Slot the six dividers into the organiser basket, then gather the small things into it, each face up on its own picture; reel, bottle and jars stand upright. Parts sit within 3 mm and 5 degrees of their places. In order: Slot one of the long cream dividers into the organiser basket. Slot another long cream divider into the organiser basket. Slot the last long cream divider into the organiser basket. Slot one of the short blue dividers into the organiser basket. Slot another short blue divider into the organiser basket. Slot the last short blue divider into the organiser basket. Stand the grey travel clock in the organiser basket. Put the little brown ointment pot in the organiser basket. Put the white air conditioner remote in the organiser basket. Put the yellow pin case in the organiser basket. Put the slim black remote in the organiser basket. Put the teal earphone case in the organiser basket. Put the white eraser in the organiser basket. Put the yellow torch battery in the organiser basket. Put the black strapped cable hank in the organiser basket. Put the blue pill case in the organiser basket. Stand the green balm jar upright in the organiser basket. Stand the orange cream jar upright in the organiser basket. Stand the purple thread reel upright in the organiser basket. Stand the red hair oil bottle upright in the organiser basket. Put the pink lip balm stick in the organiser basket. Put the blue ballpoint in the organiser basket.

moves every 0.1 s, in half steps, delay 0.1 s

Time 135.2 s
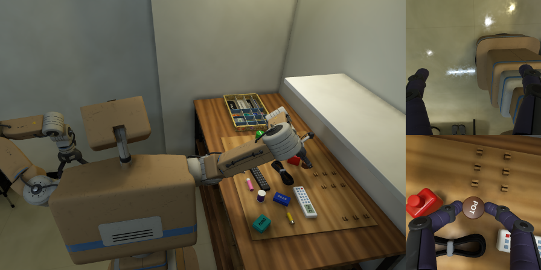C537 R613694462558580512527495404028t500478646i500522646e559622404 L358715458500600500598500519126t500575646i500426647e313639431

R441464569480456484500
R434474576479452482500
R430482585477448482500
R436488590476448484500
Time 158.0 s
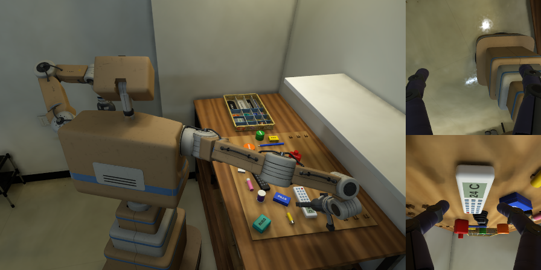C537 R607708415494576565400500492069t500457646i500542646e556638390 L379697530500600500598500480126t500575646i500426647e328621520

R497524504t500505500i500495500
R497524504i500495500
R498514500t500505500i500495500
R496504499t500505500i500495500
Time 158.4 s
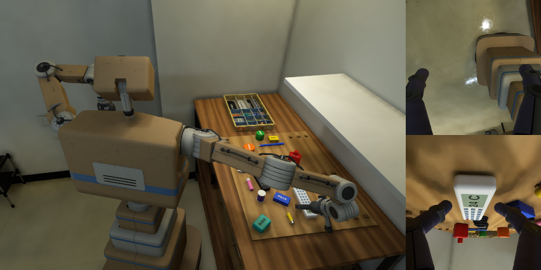C537 R607713416494576565400500491060t500461646i500538646e556641390 L379697530500600500598500480126t500575646i500426647e328621520

R498498500t500505500i500495500
Rt500505500i500495500
Rt500505500i500495500
Rt500505500i500495500
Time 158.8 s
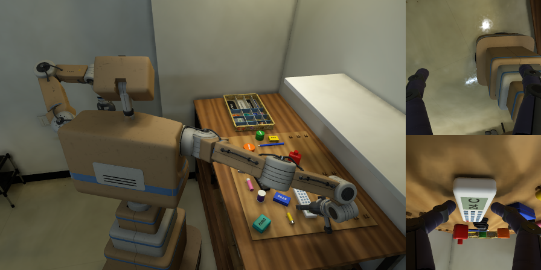C537 R607714416494576565400500491049t500467646i500533647e556641390 L379697530500600500598500480126t500575646i500426647e328621520

Rt500505500i500495500
Rt500501500i500499500
Rt500509497i500486496
Rt500519494i500472491
Rt500526490i500463484
R496498497i500464485
Rt500526491i500464485
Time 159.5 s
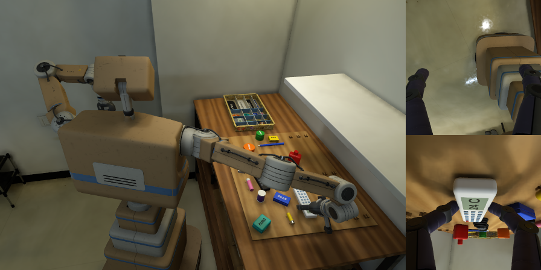C537 R607714416494576565400500491040t500472646i500528646e556641390 L379697530500600500598500480126t500575646i500426647e328621520

Rt500525491
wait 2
R498482502
R493468507504502503500
R482462519510504510500
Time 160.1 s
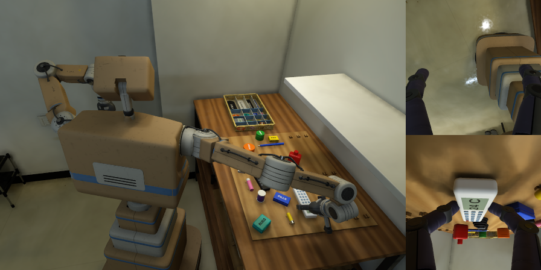C537 R606713416494576565400500491039t500472645i500528646e556640390 L379697530500600500598500480126t500575646i500426647e328621520

R472462534518506515500
R468466545518504513500
R466470553517498509500
R464476565513494504500
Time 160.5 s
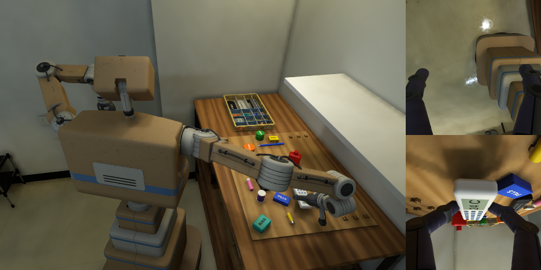C537 R601705423490569572400492495039t500472645i500528646e553639387 L379697530500600500598500480126t500575646i500426647e328621520

R463480575510490500500
R460484588507484495500
R458488598506480491500
R457488606506476489500
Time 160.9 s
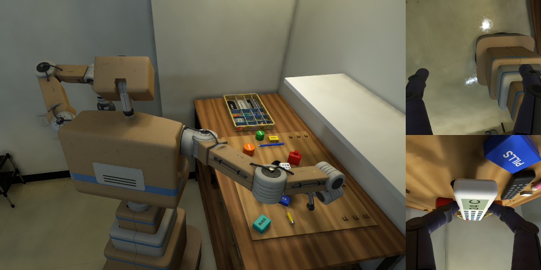C537 R593701439484563576401492486039t500472645i500528646e548645381 L379697530500600500598500480126t500575646i500426647e328621520

R456490610504474487500
R459490609503476484500
R459488609503478484500
R458484610501478484500
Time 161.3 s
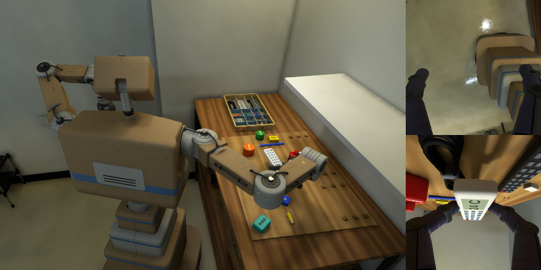C537 R584700463477564574405502469039t500472645i500528646e551653383 L379697530500600500598500480126t500575646i500426647e328621520

R460482613499480484500
R462480611499484482500
R465478610497486481500e553498568
R469476598497490483500e546494573
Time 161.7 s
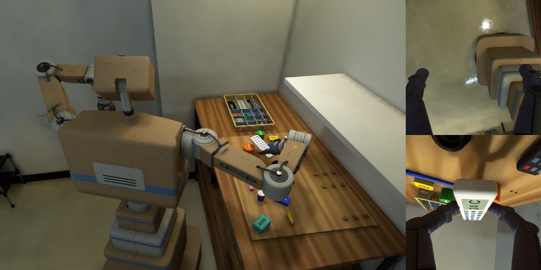C537 R575697487475567570412514455039t500472645i500528646e560654393 L379697530500600500598500480126t500575646i500426647e328621520

R473478583496492485500e541492570
R476482565496494487500
R484484548497496491500
R490490525
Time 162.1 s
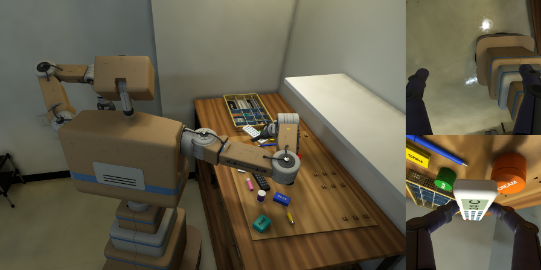C537 R569693506478572566417522449039t500472645i500528646e569652409 L379697530500600500598500480126t500575646i500426647e328621520

R497492508502500498500
R498494498
hold
hold
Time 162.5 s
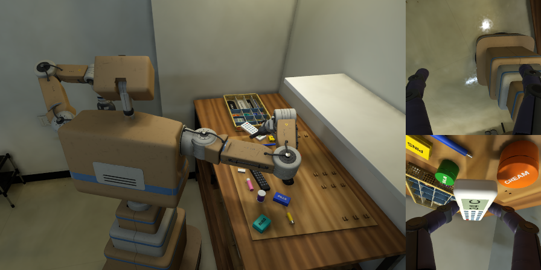C537 R568692510479573566418523448039t500472645i500528646e570652412 L379697530500600500598500480126t500575646i500426647e328621520

B504502500
B512505500
B521508500
R497498504 B528511500
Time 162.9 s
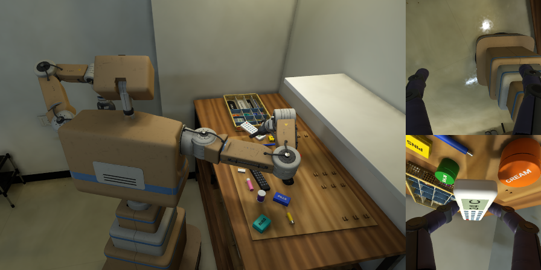C537 R567692512479572566418524448039t500472645i500528646e569652414 L379697532500600500598500480126t500575646i500426647e327621523

B534513500
B540516500
B543517500
B546518500
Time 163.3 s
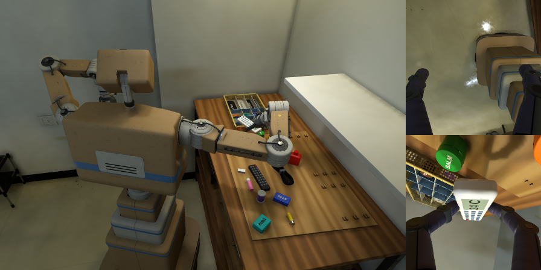C537 R565693528479572566418523448039t500472645i500528646e567652430 L376697548500600500598500480126t500575646i500426647e325621538

B548519500
B546519500
B545518500
B540516501
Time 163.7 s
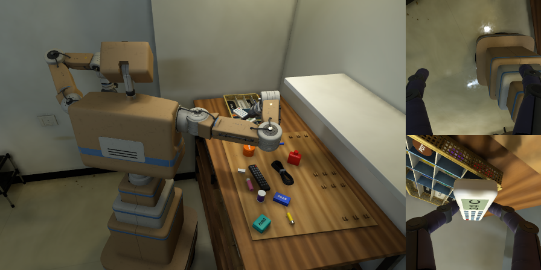C537 R561693549479572566418523448039t500472645i500528646e563652451 L372697569500600500598500480126t500575646i500426647e321621560

B536514501
B529511500
B521508500
B513505500
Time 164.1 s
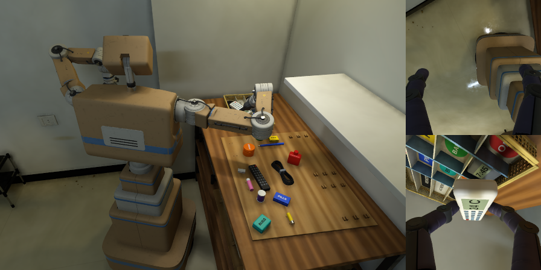C537 R558693566479573565418523448039t500472645i500528646e560652468 L369698586500600500598500480126t500575646i500426647e318621576

hold
hold
R498496502 B500500500
R497496520496506501500
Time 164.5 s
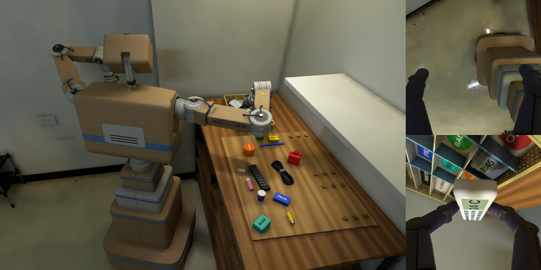C537 R557692569479572566418523448039t500472645i500528646e559652471 L369697589500600500598500480126t500575646i500426647e317621580

R493496541491512505500
R491492561488518508500
R491492576486522508500
R496494581484524507500
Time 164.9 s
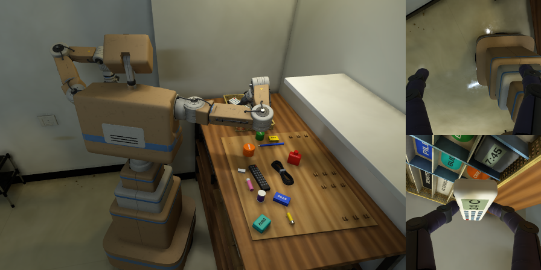C537 R556692578482576563413517454039t500472645i500528646e562650482 L369697590500600500598500480126t500575646i500426647e317621580

R504494582484526507500
R513494577484524507500
R519496574485524505500e485476607
R523500565487522504500e480470590
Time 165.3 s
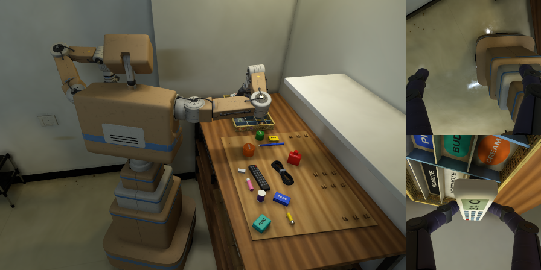C537 R557692594487581557406508467039t500472645i500528646e563647506 L369697590500600500598500480126t500575646i500426647e317621580

R527500553489518502500e477464573
R525500543491516503500e475466565
R522502534494512501500e477478553
R518506527496510499500e478486547
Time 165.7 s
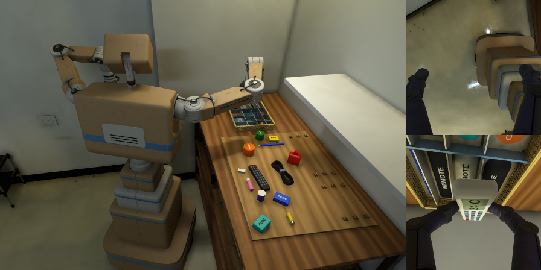C537 R562693608491586550402501480039t500472645i500528646e558640523 L369697590500600500598500480126t500575646i500426647e317621580

R513508520498508500500
R506512511
R501518504500502500500
R500512500
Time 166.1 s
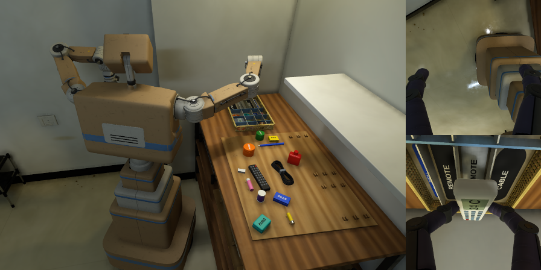C537 R566696614494588547401500487039t500472645i500528646e554638529 L369697590500600500598500480126t500575646i500426647e317621580

hold
R498496498500500498500
R496494497
hold
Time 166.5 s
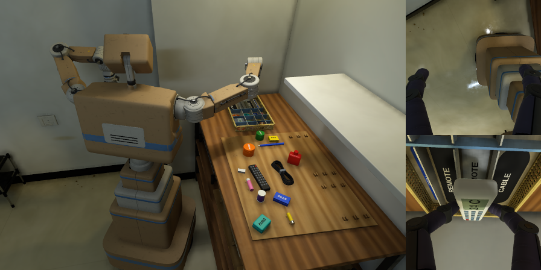C537 R566698614494588547401500488039t500472645i500528646e554639530 L369697590500600500598500480126t500575646i500426647e317621580

R496498497
R496514499504500501500
R496532501508500501500
R498538500
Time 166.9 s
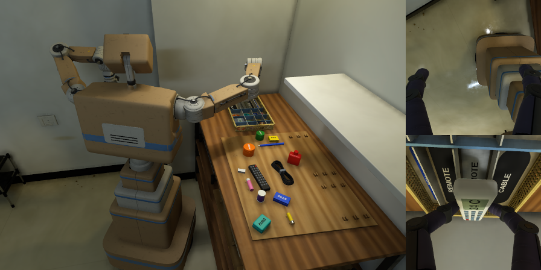C537 R566700614494588548401500488039t500472645i500528646e555641529 L369697590500600500598500480126t500575646i500426647e317621580

R498536500504498501500
R496524499
R496514499
hold
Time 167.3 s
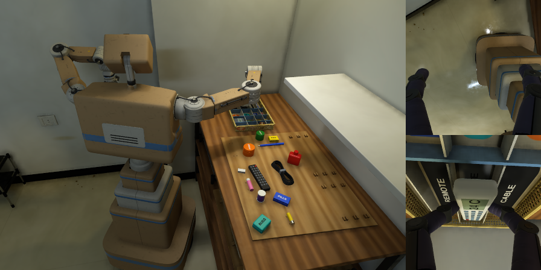C537 R565708615493586550401500487039t500472645i500528646e557645527 L369697590500600500598500480126t500575646i500426647e317621580

hold
hold
R498498498t500513496i500480494
Rt500499500i500499500
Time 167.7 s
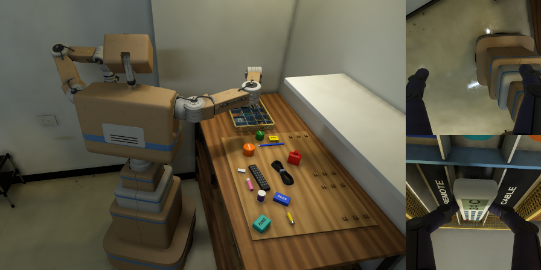C537 R565709615493586550401500487039t500472645i500528646e557646527 L369697590500600500598500480126t500575646i500426647e317621580

Rt500498500i500502500
Rt500496500i500504500
hold
hold
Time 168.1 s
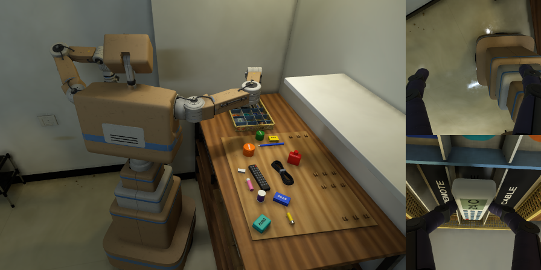C537 R566709615493586551401500487043t500469646i500529646e557646527 L369697590500600500598500480126t500575646i500426647e317621580

R496496497i500504501
Ri500505501
R496492497i500506501
R498486498
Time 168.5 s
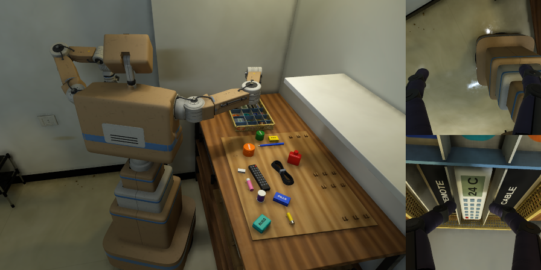C537 R565709615493586551401500487047t500467646i500531646e557646527 L369697590500600500598500480126t500575646i500426647e317621580

R498484498t500499500i500501500
Ri500499500
hold
hold
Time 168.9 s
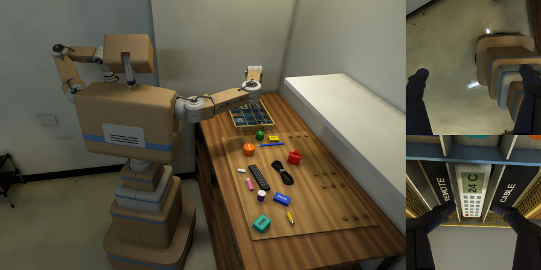C537 R565707615493586550401500487051t500467646i500535647e557645527 L369697590500600500598500480126t500575646i500426647e317621580

hold
hold
hold
hold
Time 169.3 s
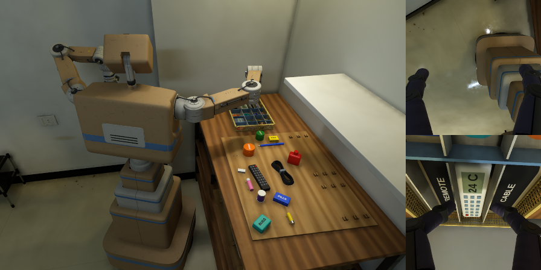C537 R565707615493586550401500487050t500467646i500534647e557645527 L369697590500600500598500480126t500575646i500426647e317621580

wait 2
R497484493500500498500t500495501i500504500
R496472485501498496500
R497470473503492492500t500496500
R497474459504488487500
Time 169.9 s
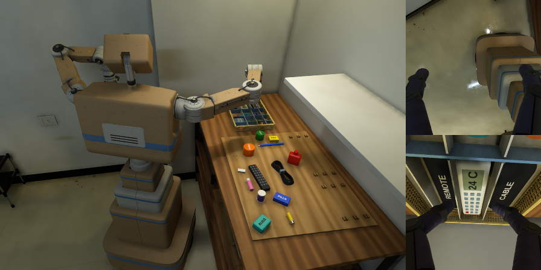C537 R565704614494586551401501486056t500463646i500536647e557644525 L369697590500600500598500480126t500575646i500426647e317621580

R494476442507482481500
R494478428508478477500
R494478416508476475500
R493478410509474473500
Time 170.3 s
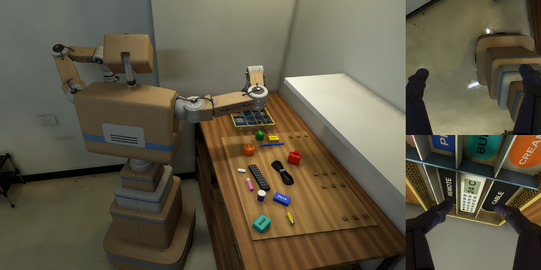C537 R565700602499584555405516474059t500462646i500537647e562645510 L369697590500600500598500480126t500575646i500426647e317621580

R493478399510470467500
R493480391509468463500
R496482384505468460500
R499484380503470460500
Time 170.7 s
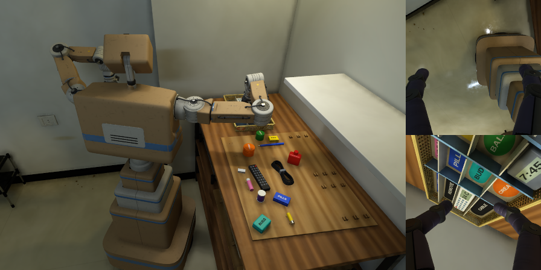C537 R565696584506579561416537460059t500462646i500537647e563650485 L369697590500600500598500480126t500575646i500426647e317621580

R505486377497472457500
R512488384489476458500e450498402 Le502500500
R520494398478480462500e456464425
R527498413471484469500e469448456
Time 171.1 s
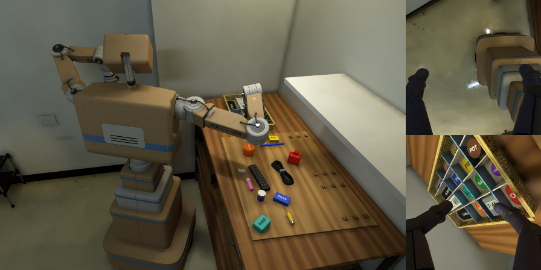C537 R567693555519575564446562443059t500462646i500537647e553655459 L369697589500600500598500480126t500575646i500426647e317621580

R531502436466484476500e488440486
R533504453465484482500e500438510
R530506467464484486500e511444528
R528506477466484488500e515448539
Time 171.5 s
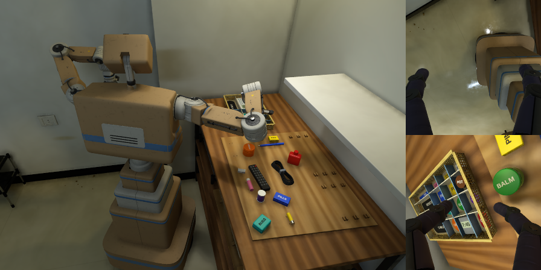C537 R575694539528583548467555423059t500462646i500537647e549642454 L369698590500600500598500480126t500575646i500426647e317621580

R528508480467484490500e515450543
R525508482467484492500e514454545
R525508484469482493500e512460545
R523512484471482493500e513472543
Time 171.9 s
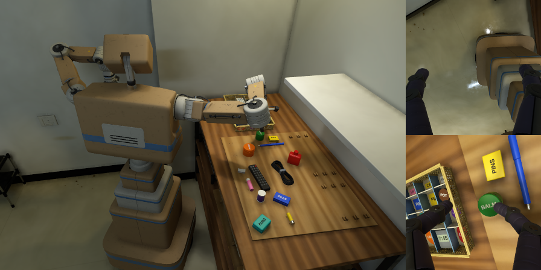C537 R581696535529591529482535408059t500462646i500537647e552632462 L369697590500600500598500480126t500575646i500426647e317621580

R523514484472482495500e511476542
R521514485474482496500e509478542
R519516487476482496500e507478540
R516520489478484496500e508480538
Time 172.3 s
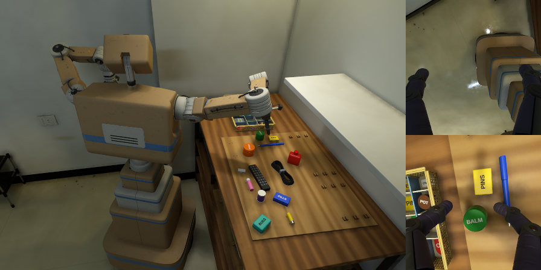C537 R587700531530594513496515401059t500462646i500537647e554626471 L369697590500600500598500480126t500575646i500426647e317621580

R512522490484488497500e504484533
R510524492488490498500e503488529
R505524495492494499500e504494521
R501522496e504498515
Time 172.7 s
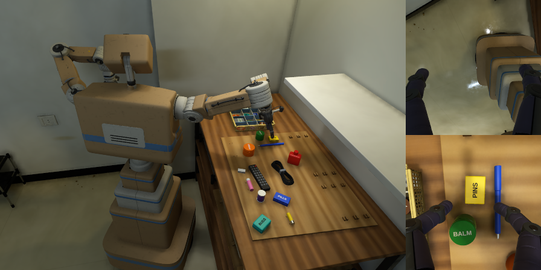C537 R590706529531595503507501400059t500462646i500537647e555622478 L369698590500600500598500480126t500575646i500426647e317621580

R498512498
hold
hold
R496510497t500505500i500495500
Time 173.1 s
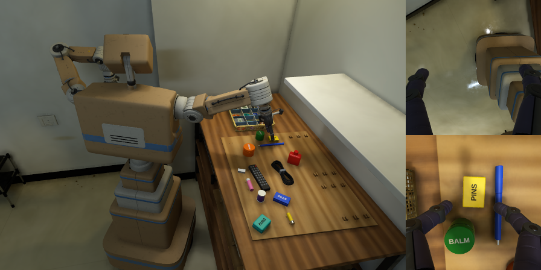C537 R591709529531595502508500400059t500462646i500537647e555621480 L369697590500600500598500480126t500575646i500426647e317621580

R496520497
R496520497t500505500i500495500
R498512500t500505500i500495500
R498506500t500505500i500495500
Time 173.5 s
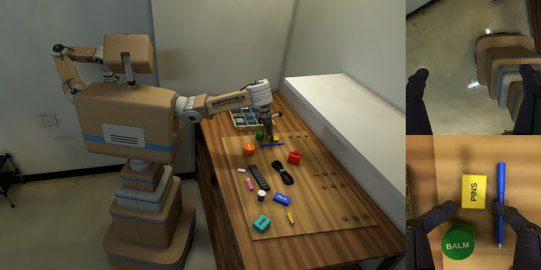C537 R591713529531595502508500400050t500466646i500533647e556623480 L369697590500600500598500480126t500575646i500426647e317621580

Rt500505500i500495500
Rt500505500i500495500
Rt500505500i500495500
Rt500505500i500495500
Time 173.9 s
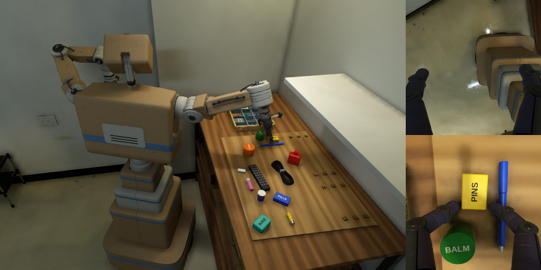C537 R591714529531595502508500400039t500472646i500528647e556624481 L369697590500600500598500480126t500575646i500426647e317621580

Rt500505500i500495500
Rt500501500i500497499
Rt500506498i500489497
R498492498t500511496i500482494
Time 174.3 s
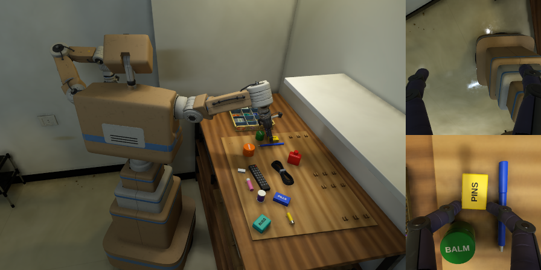C537 R591714529531595502508500400033t500475646i500525647e556624481 L369697590500600500598500480126t500575646i500426647e317621580

R498476498t500513495i500480493
R496458499502502500500t500514496i500480493
R493444507506508503500t500513496
R491442517508516503500e484462511
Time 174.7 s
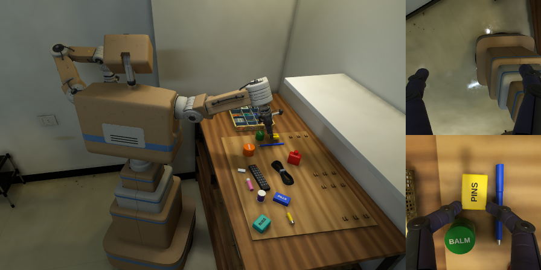C537 R590708529531595503506501400030t500477646i500524646e555622480 L369697590500600500598500480126t500575646i500426647e317621580

R487448526511526506500e487466518
R482458533515532509500e495484517
R481468541520538512500e501494516
R478476547522546516500e498486524
